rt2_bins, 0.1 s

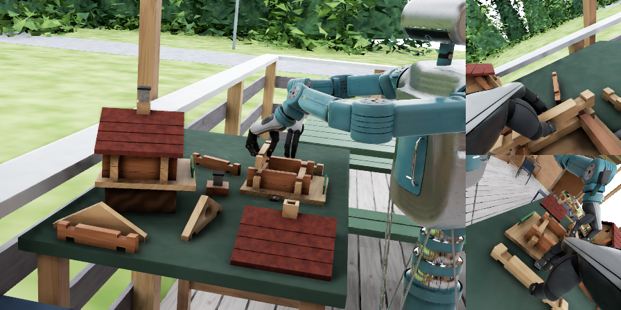R 439 -207 61, 0 0 -100, 35 94 0, 38, tips 15 20 124, 21 73 126, 4 73 125. L 559 -55 97, -10 -32 -94, -97 23 2, 14, tips 16 -30 125, 21 -57 125, 4 -59 125. Base. Camera 782 1443 497, -9 -96 -27, -99 7 8

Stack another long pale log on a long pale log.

0 128 128 128 128 128 128 152 128 128 128 128 128 128 128 128 128 128 128 127 128 128 127 254 128 128 128 128 128 128 128 128 128 128 128 128
